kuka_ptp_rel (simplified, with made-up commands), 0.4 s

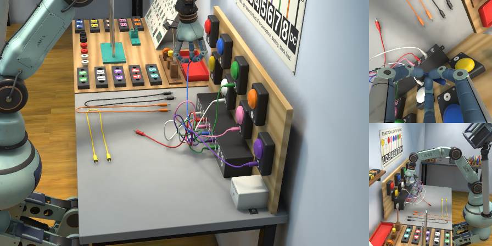R joints -13 20 71 -2 67 -6, 571 130 233, 15 5 -99, 93 32 16, 10, tips 0 -23 133, 7 1 136, -8 1 135. Torso joints 105. Base. Camera 202 -1495 988, 18 84 -52, 98 -19 4

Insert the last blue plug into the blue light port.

PTP_REL {A1 0.32, A2 4.00, A3 -6.02, A4 -2.61, A5 1.08, A6 16.51}
GRIP(0.0)
